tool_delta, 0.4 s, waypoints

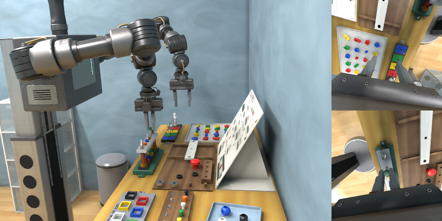R -86 366 1268, 0 100 0, 99 0 -17, 14. L 64 321 1481, 1 100 0, -98 1 18, 54. Base. Camera 502, -1 23 97, 100 6 0

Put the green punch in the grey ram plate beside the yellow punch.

R500501527500500500486 L500500500 B500500500
